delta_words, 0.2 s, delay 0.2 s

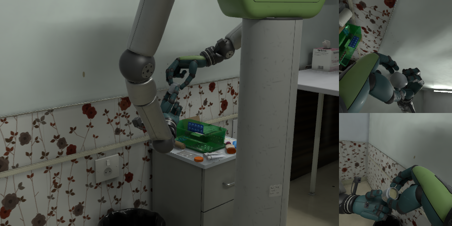R 26 288 1524, -41 80 -43, -91 -38 15, 25, tips 15 25 124, 24 65 126, 6 66 126, -10 41 61, -21 40 56. L 19 313 1514, 38 -82 43, 24 -36 -90, 50, tips 15 -14 125, 24 -79 126, 6 -79 125, -10 -41 66, -21 -39 60. Camera 607, 0 25 97, 100 -1 0

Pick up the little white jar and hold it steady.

R right 0 close 15t501508498i500496499m500496498r500500500l500500499 L right 0 close 10t500495500i500505500m500505500r500500499l500500500
